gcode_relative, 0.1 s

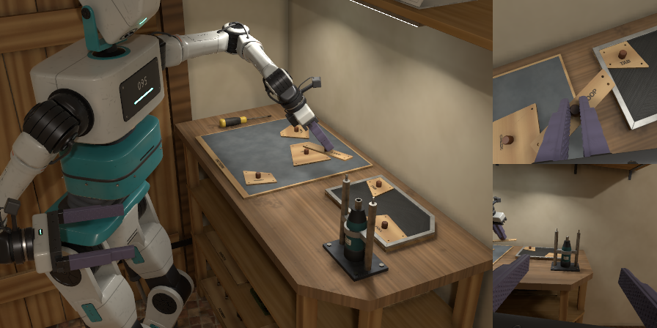R 264 -366 248, 81 58 -7, 58 -81 -6, 128. L 544 351 114, 50 27 -82, 47 -88 0, 14. Camera 802 -1203 925, -27 83 -49, 95 30 -3

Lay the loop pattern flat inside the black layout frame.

T2 G91 G1 X13.1 Y-19.6 Z-1.0 A-0.1 B0.2 C-3.8 S0.5
